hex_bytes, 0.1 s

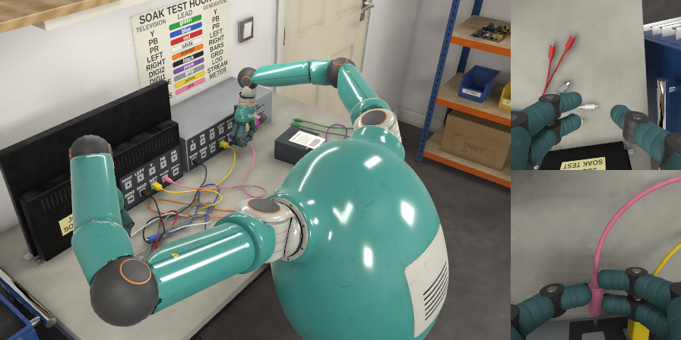R -35 900 1437, -7 99 -14, -56 -15 -81, 5, tips 0 -12 128, 12 9 130, -12 11 131. L -306 716 759, -7 99 10, -80 1 -59, 26, tips 0 22 146, 12 -21 147, -12 -21 147. Base. Camera 1785, 0 57 82, 100 -1 0

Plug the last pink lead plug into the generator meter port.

7C47FA8048047EA80BFFF800800800800800800800800800800800800800800800CAD800800800800800800800800800800800800
